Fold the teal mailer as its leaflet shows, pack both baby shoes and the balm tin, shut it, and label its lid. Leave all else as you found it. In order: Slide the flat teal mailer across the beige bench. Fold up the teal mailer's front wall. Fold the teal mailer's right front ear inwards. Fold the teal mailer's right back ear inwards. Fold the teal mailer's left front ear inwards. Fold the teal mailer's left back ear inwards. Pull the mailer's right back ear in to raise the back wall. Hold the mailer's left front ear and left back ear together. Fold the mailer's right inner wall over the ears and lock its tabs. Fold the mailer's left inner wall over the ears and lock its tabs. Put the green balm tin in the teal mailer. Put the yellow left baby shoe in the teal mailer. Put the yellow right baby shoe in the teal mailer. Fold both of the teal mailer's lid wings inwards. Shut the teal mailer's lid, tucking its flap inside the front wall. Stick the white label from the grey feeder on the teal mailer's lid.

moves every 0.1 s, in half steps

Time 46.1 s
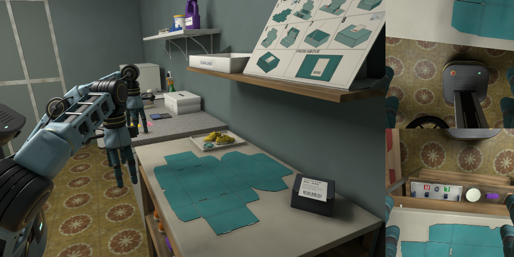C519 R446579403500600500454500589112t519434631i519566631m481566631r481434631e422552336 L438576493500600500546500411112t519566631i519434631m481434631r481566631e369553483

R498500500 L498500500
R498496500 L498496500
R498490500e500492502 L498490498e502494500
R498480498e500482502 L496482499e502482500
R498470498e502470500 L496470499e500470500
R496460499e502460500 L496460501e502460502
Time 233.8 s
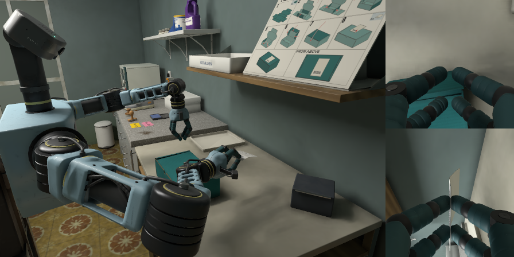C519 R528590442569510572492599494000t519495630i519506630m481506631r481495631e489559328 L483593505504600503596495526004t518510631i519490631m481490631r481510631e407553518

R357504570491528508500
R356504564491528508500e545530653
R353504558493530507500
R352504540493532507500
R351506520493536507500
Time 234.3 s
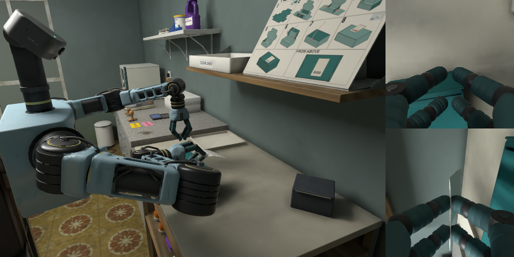C519 R499591453581518555485598490000t519495630i519506630m481506631r481495631e497566358 L483593505504600503596495526004t518510631i519490631m481490631r481510631e407553518

R375506504495532507500
R401504502497522505500e456596590
R433502499499516504500e428646532
R454502493498514502500e415658502
R478502489e432612493
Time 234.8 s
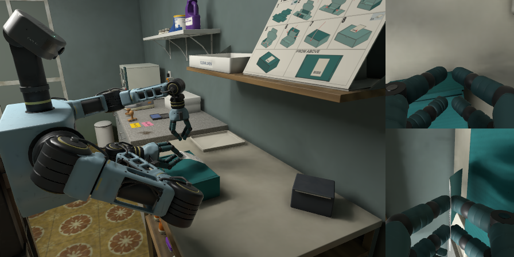C519 R481592453587523543479597489000t519495630i519506630m481506631r481495631e487588376 L483593505504600503596495526004t518510631i519490631m481490631r481510631e407553518

R492502491502508498500
hold
hold
hold
hold
hold
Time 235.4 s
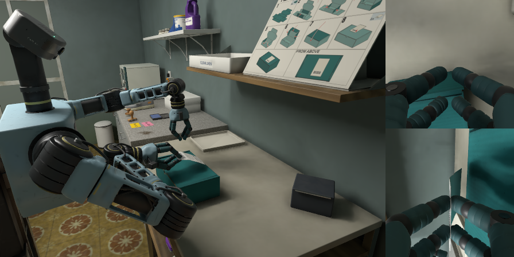C519 R481592452589522541480598491000t519495630i519506630m481506631r481495631e483595375 L483593505505600503596495526004t518510631i519490631m481490631r481510631e407553518

hold
R502500498
hold
hold
hold
R498500498 L501498492
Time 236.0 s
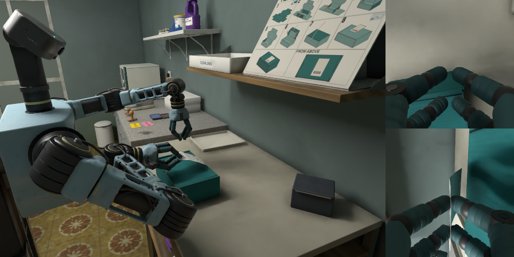C519 R481593452589522541480598491000t519495630i519506630m481506631r481495631e483595375 L483593505505600503596495526004t518510631i519490631m481490631r481510631e407553518

R498506498499500504500 L512498464500496500500
R498512498495500509500e489516494 L527498427498492500500
R500516498494500513500e482524491 L541496390498488502500
R499516496491500518500e480526491 L552496368498486502500
R500514498490500524500 L556496357498484502500
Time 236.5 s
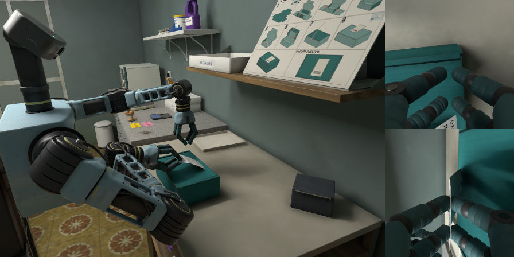C519 R481595452587531540472595487000t519495630i519506630m481506631r481495631e481598374 L490593487503600503594496533004t518510631i519490631m481490631r481510631e416553511

R500512498486500529500 L556500355498484500500
R500508500487500531500 L550510360496486501500
R500506500487500531500e477520508 L542524374496486501500
R500502500489500522500 L526546409
R498500500494500513500 L508562446
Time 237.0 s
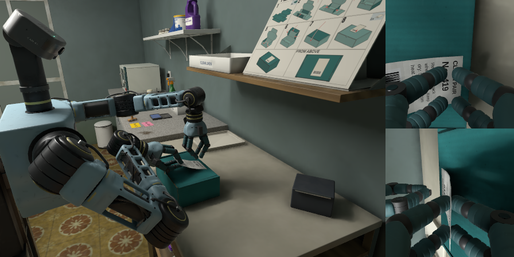C519 R481598452578550536454586479000t519495630i519506630m481506631r481495631e477601375 L500597462501600501591498542004t518510631i519490631m481490631r481510631e429553493

L496564478
L491554493
L492534499
hold
hold
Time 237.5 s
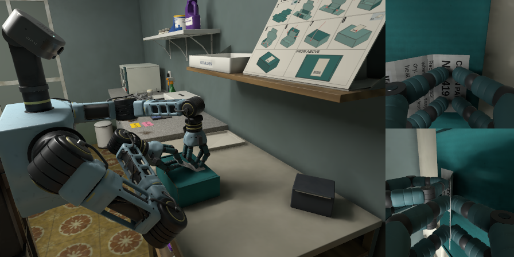C519 R481598452578552536453586478000t519495630i519506630m481506631r481495631e476602375 L499604460502600501591497542003t518510631i519491630m481491630r481510631e429557493

hold
Rt500505498i500491496m500490495r500509496 Lm500498501
Rt500501500i500500499m500499500r500499500 Li500498501
Rt500498500i500502500m500502500r500498500
Rt500496500i500504500m500504500r500496500 Lt501500501
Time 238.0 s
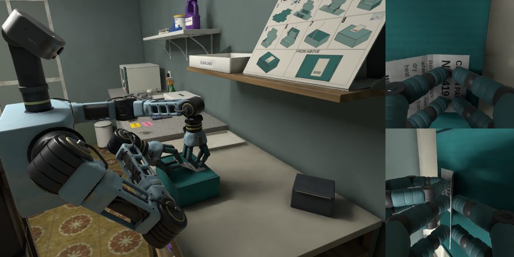C519 R481598452578551536453586478000t519494631i519509631m481508631r481493631e476602375 L499605460503600501591497542003t518510631i519491630m481491631r481510631e429557493

Rt500489500i500510500m500511500r500489500
Rt500481500i500519500m500521499r500482500 Li500498502m500497502
Ri500514500m500522498 Lr500500501
Rm500518498
Rm500511498 Li500497501
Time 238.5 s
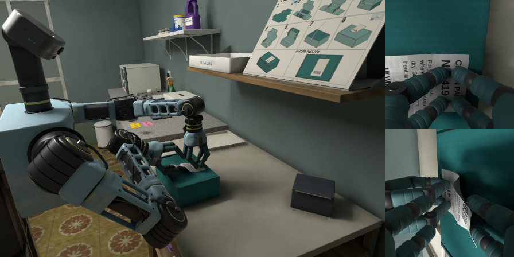C519 R481598452578551536453586479035t519474631i519526631m481531630r481475631e476602375 L499604460502600501591497542002t519509631i519491631m481491631r481510631e429557493

Ri500501500r500498500 Lm500497501
R496500499500496500500m500502499
R495500497500488500500m500500499 Lt500501501m500497501
R495500495500480500500m500498500
R493498495500476502500m500497501 Lt500502501m500497501r500501501
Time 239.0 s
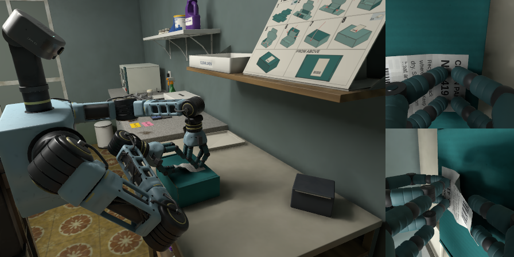C519 R481598452576551541455586476036t519474631i519526631m481532630r481474631e477601373 L499604460502600501591497542003t519509631i519490631m481490631r481509631e429557493

R493498493500474502500m500497501
R493498495500474500500m500496501 Lr500502500
R495500497500478500500m500496501
R493500497500482500500 Lt500502501
R493500495500486500500m500498500
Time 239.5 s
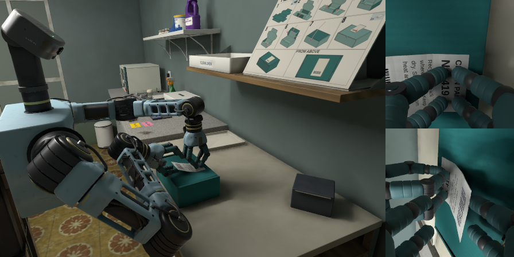C519 R480598451568551552459586469036t519474631i519526631m481527631r481474631e480600365 L499604460503600501591497542003t519509631i519490631m481490631r481510631e429557493

R491500495500492500500 Lm500496501
R489500496m500499500 Lt500503501
R487500496 Li500497501r500501501
R487500496
R487500494
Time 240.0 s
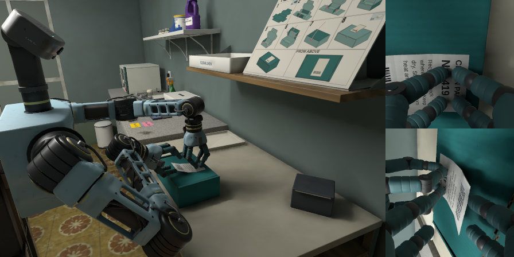C519 R477598450567551554460586468036t519474631i519526631m481526631r481474631e480600363 L499605460503600501591497542003t519510631i519490631m481490631r481510631e429557493

R489500496
hold
hold
Lt500503501i500496502
Lm500497501
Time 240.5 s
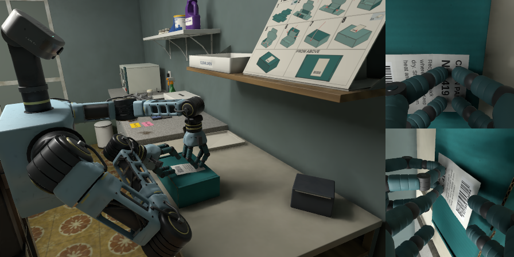C519 R476598450567551554460586468036t519474631i519526631m481526631r481474631e479600363 L499604460503600501591497542003t519510631i519490631m481489631r481510631e429557493

hold
hold
Lt500503501m500498501
hold
R500500502
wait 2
Lt500503502i500495502
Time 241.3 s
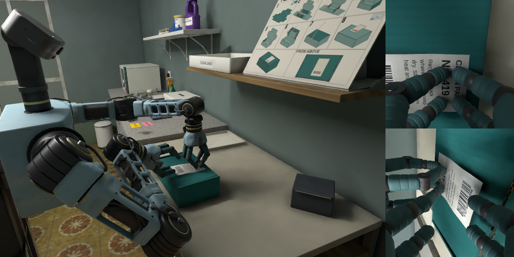C519 R477598450567551554460586468036t519474631i519526631m481526631r481474631e479600363 L499604460503600501591497542003t519510631i519491631m481489631r481510631e429557493

hold
Lm500499502
R498500500 Lm500499501
Re523474504 Lt500504501m500499501
Re550440510
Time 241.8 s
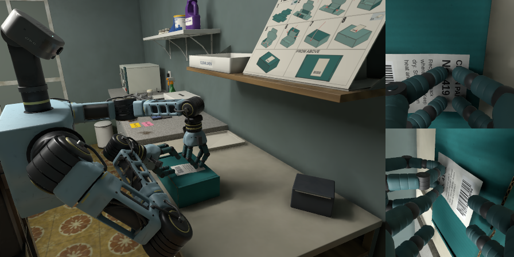C519 R476598450567551554460586468036t519474631i519526631m481526631r481474631e480600364 L499604460502600501591497542004t519510631i519490631m481490631r481510631e429557493

Re569410515
Re570394519
Re562386520
Re552380524
Re543378526 Lt499503501
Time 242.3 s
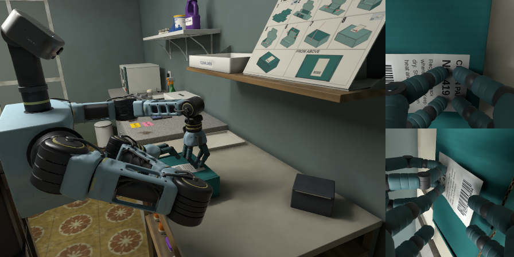C519 R476598450567551554461586468036t519474631i519526631m481526631r481474631e493579367 L499604460502600501591498542004t519511631i519490631m481490631r481511631e429557493

Re533374529
Re523370531
Re512368535 Lt500502501
R500498502e500366536 Lr500499500
R500498500e486368539 Lm500499500
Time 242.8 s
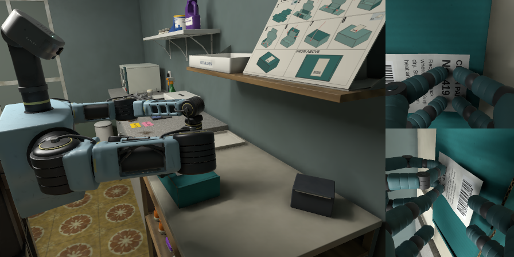C519 R476598450567551554460586468036t519474631i519526631m481526631r481474631e498553374 L499604460502600501591498542004t518511631i519490631m481490631r481510631e429557493

R496488488491508509500e482386527
R492478473483518521500e487420506 L498512500
R497464454475528532500 L496500501t500502501
R508458436470532541500 L491488497i500496501
R529454418469528548500 L468484487t500501501
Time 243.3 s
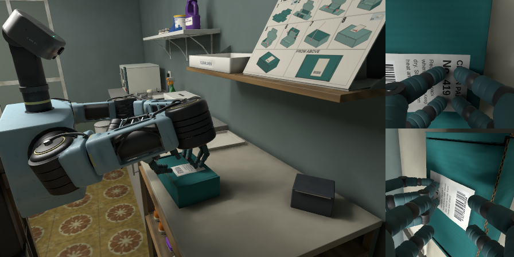C519 R477593442563569536441573465036t519474631i519526631m481526631r481474631e496537374 L498604460502600501591498542008t518512632i519487632m481489631r481510631e429557493

R549454403472522551500t500495500i500505500m500505500r500495500 L441486473500500500500i500498501m500501500
R564458396477514548500t500488500i500512500m500512500r500488500 L437500472t500498500i500502500
R578462396481510544500 L454518479t500498499i500503499
R590470402484506537500r500492500 L476524492i500503499
R601476411485504533500i500503500 L491520497i500502499
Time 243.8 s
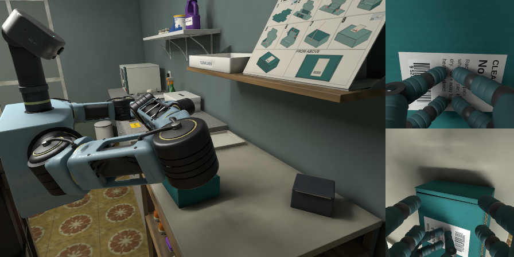C519 R491585421540590519419545462059t519463631i519537631m481537631r481463631e494538341 L490605456503600501591497542005t518510631i519489631m481490631r481510631e426558498

R600482419486502527500 L496512501
R592486428487500522500 L496510501
R565490451490500516500 L494498501i500501500m500499500
R534494474 L489486498
L468484489
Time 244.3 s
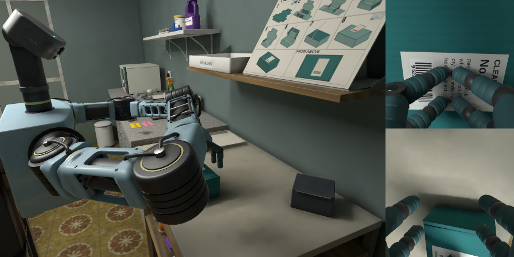C519 R506583410527595513414530460059t519462631i519538631m481538631r481462631e488543328 L489604456502600501591498542004t518510631i519490631m481490631r481510631e425558499

L446484478
L444502477
L459518482
L481524493
L491520497
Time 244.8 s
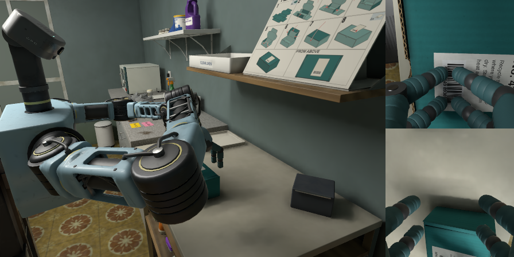C519 R506583410528595513414531460059t519462631i519538631m481538631r481462631e488543327 L481605452502600501591497542003t518510631i519490631m481490631r481509631e423560502

Lr500501500
L496508501i500499500
L496488501i500499500
L496462503t500505500i500494500m500495500r500506500
L492430515t500519500i500482500m500482500r500519500
Re500498502 L487408534500500498500t500528500i500472500m500472500r500528500e485442523
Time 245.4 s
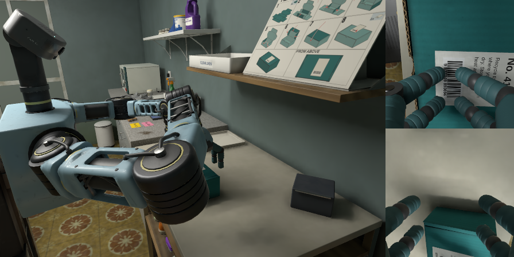C519 R506583410528595513414530460059t519462631i519538631m481538631r481462631e488543327 L481601453502600501591498542016t518517631i519484631m481484631r481516631e423558502

L475418571501500496500t500531500i500468500m500468500r500532500
L466442603503500493500
L460466626503500493500
L459476634503500493500
L457480637503500495500
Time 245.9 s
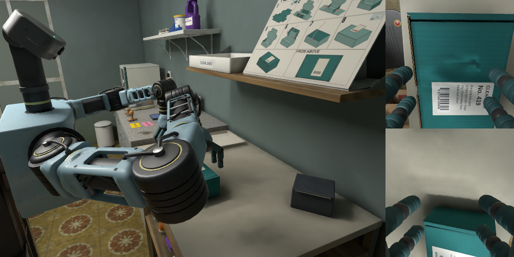C519 R506583410528595513414531460059t519462631i519538631m481538631r481462631e488543327 L476589472506600502591493542078t518548631i519453631m481453631r481547631e411551515

L457480637505500495500
L457480637505500495500i500499500m500499500
L457480635505500493500
L460482628505500493500
L464484615
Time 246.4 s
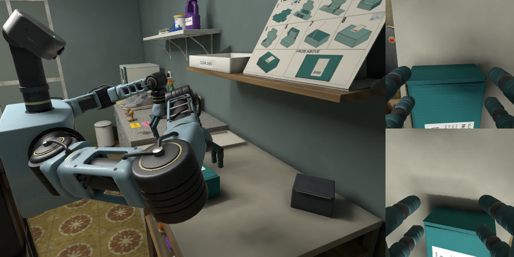C519 R506583410528595513414531460059t519462631i519538631m481538631r481462631e488543327 L468585500511599504590488541079t518548631i519452631m481452631r481548631e393551526

L475488581503500495500
L485494545
hold
hold
hold
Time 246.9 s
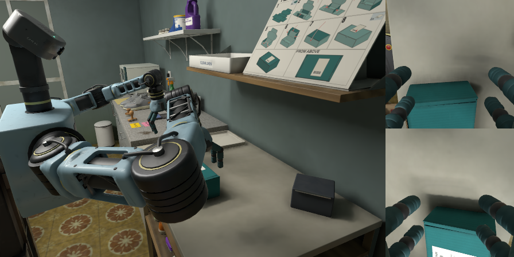C519 R506583410528595513414531460059t519462631i519538631m481538631r481462631e488543327 L465583511513599506590486541079t518548631i519452631m481452631r481548631e387551528

L498498498
hold
hold
hold
R498498498
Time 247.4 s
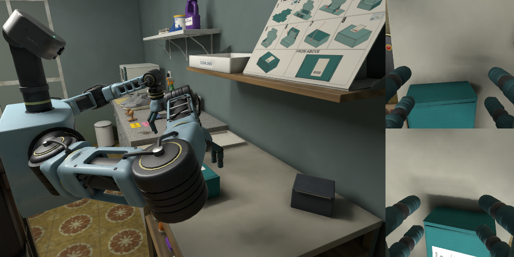C519 R506583410528595513414531460059t519462631i519538631m481538631r481462631e488543327 L464583511513599506590486541079t518548631i519452631m481452631r481548631e387551528

hold
hold
hold
hold
hold
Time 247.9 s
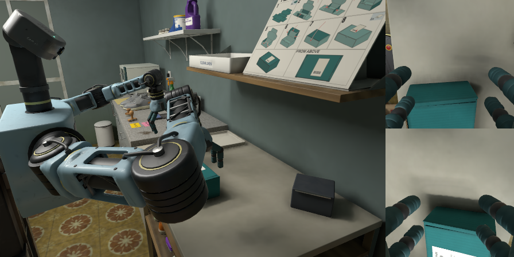C519 R506583410528595513414531460059t519462631i519538631m481538631r481462631e488543327 L465583511513599506590486541079t518548631i519452631m481452631r481548631e387551528

done
